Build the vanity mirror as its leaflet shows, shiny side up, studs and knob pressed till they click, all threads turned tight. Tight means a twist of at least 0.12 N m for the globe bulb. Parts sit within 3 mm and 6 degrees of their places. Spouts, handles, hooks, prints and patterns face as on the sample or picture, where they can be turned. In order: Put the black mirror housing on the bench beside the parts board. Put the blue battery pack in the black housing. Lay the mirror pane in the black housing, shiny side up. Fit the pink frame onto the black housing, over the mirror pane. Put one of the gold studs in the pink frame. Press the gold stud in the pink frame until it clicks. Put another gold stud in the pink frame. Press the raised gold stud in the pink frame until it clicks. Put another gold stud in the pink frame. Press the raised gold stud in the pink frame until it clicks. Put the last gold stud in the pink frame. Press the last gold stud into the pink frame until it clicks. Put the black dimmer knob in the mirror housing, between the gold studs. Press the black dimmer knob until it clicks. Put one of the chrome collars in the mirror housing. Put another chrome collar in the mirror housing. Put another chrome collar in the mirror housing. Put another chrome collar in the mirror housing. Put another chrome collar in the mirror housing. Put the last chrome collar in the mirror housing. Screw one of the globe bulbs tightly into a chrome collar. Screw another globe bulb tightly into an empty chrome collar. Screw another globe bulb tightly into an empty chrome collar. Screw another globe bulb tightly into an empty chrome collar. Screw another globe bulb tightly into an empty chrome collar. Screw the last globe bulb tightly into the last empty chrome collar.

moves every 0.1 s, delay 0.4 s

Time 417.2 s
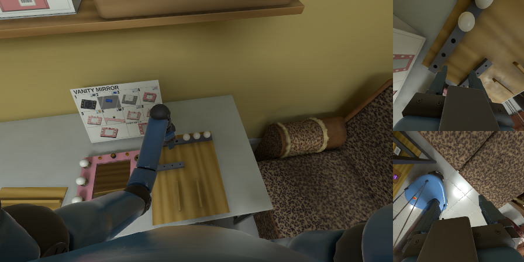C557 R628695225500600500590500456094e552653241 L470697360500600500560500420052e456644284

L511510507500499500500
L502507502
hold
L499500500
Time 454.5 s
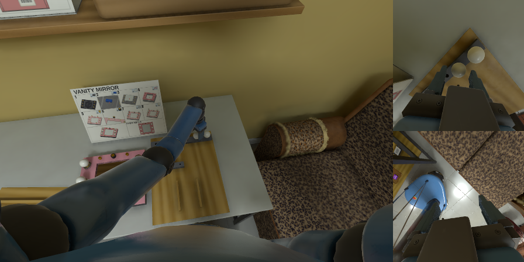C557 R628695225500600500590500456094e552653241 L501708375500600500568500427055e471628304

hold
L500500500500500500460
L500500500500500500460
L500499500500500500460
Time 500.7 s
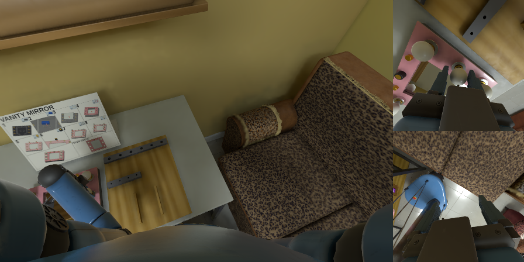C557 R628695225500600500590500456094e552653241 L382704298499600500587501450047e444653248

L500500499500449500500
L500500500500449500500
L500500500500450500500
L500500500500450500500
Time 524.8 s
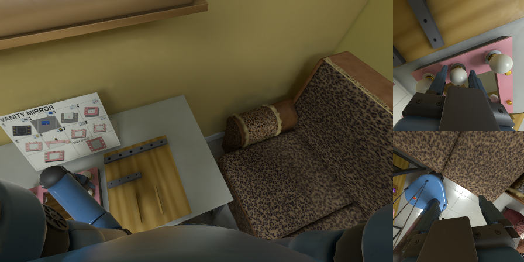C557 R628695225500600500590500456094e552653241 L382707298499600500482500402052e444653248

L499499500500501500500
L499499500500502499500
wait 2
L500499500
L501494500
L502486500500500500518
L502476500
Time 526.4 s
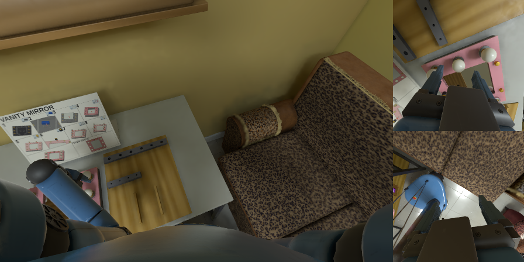C557 R628695225500600500590500456094e552653241 L382692298500600501480501402070e442653249

hold
hold
hold
hold
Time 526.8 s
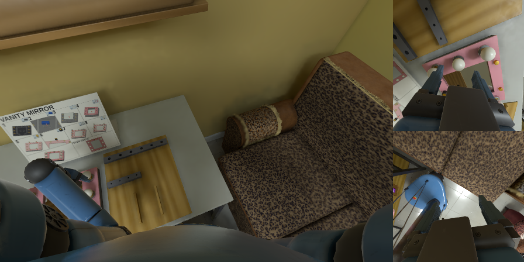C557 R628695225500600500590500456094e552653241 L382692298500600500480500402070e442653250

hold
hold
hold
hold
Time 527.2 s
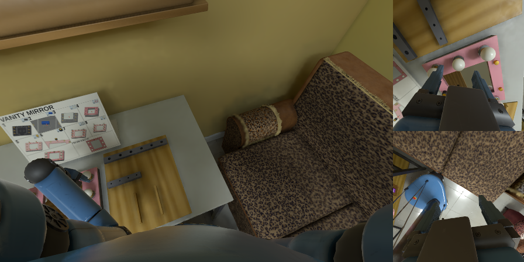C557 R628695225500600500590500456094e552653241 L382692298500600500480500402070e442653250

done
